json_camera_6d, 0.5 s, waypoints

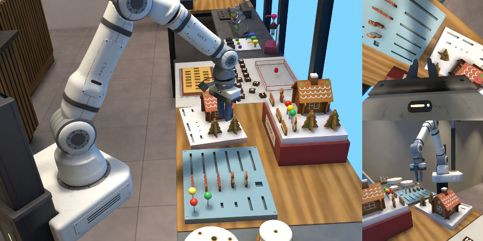R 153 -17 1350, 6 84 54, -60 -40 69, 23. Base. Camera 874, -6 -84 -54
{"arm": {"position": [0.153, -0.017, 1.350], "rotation": [-0.799, 0.365, -0.478, -0.598, -0.404, 0.692], "gripper": 0.023}, "base": [0.000, 0.000, 0.000]}

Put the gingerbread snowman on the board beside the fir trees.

{"arm": {"position": [0.187, 0.060, 1.254], "rotation": [-0.347, 0.524, -0.778, -0.936, -0.139, 0.324], "gripper": 0.023}, "base": [0.000, 0.000, 0.000]}
